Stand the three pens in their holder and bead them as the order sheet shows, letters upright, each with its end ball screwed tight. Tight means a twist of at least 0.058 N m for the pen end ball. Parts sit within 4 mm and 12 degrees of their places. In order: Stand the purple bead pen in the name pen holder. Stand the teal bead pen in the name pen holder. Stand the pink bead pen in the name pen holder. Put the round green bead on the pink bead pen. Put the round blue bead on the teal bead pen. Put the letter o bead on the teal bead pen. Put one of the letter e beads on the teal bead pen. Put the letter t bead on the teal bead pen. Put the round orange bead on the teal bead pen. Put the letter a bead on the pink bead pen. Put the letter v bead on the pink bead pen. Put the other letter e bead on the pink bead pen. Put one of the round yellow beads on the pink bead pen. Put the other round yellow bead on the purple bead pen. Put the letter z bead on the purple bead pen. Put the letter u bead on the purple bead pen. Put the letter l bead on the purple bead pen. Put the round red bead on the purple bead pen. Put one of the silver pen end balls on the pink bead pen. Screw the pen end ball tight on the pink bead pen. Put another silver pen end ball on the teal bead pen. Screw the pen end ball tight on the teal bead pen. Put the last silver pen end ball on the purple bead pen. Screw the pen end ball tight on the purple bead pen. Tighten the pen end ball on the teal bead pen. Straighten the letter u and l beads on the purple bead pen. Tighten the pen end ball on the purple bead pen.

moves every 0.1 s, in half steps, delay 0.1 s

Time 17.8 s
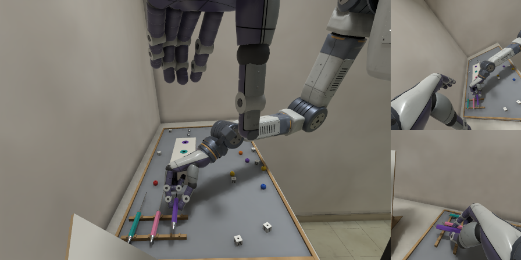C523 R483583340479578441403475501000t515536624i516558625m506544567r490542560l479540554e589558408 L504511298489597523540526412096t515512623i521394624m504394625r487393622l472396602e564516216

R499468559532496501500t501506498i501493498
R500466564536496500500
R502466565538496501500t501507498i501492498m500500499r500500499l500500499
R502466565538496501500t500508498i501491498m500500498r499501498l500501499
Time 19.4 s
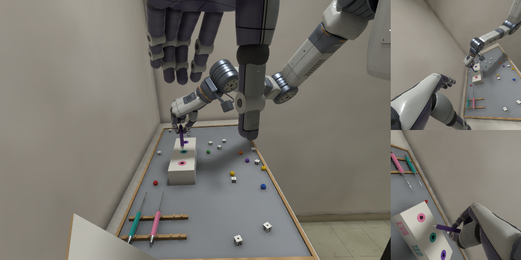C523 R484562402478588542404488474000t516536625i516558626m506544566r490542559l478540553e579541440 L504511298489597523540526412096t515512623i521394624m504394625r487393622l472396602e564516216

R502502571537502503500
R500506568535502502500
R500516558529502502500
R502522541523502502500
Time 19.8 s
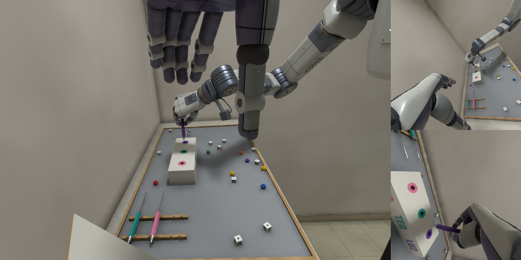C523 R484563417477574563404493473000t516535625i516557625m506544566r490542559l478540553e581537446 L504511298489597523540526412096t515512623i521394624m504394625r487393622l472396602e564516216

R501516522
R500506506504500501500
hold
hold
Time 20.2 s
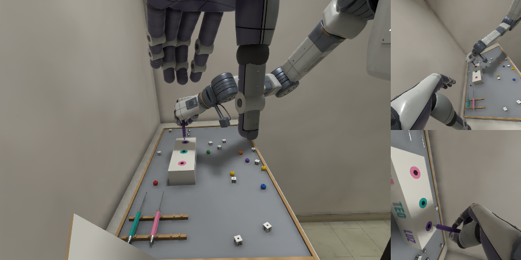C523 R484565420477570567404494473000t516535625i516557625m506544566r490542559l478540553e582537446 L504511298489597523540526412096t515512623i521394624m504394625r487393622l472396602e564516216

hold
R501512498508498495500
R499522497515496493500
R499528497510496495500
R499528497505498498500
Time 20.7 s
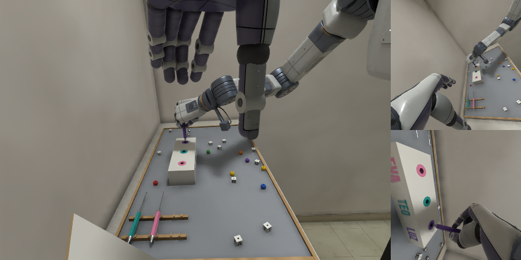C523 R484568420478566572404499471000t516535625i516557625m506544566r490542559l478540553e582538445 L504511298489597523540526412096t515512623i521394624m504394625r487393622l472396602e564516216

R500522500
R502514501
R502512501
R500510500
